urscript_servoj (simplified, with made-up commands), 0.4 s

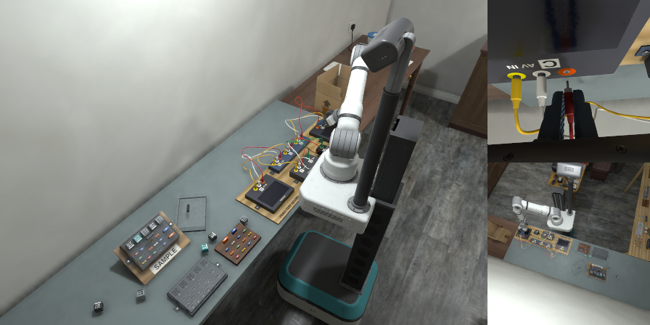R joints 78 53 116 -82 -47 15, 321 -462 79, 75 -8 -65, 11 99 0, 9. Torso joints 599. Base. Camera -178 1125 1279, 40 -61 -68, -85 -52 -4
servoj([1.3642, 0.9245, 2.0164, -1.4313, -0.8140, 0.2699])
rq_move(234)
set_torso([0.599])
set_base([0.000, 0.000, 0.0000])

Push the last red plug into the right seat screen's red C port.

servoj([1.3657, 0.9489, 2.0066, -1.4191, -0.8162, 0.2507])
rq_move(254)
set_base([0.000, 0.000, 0.0001])
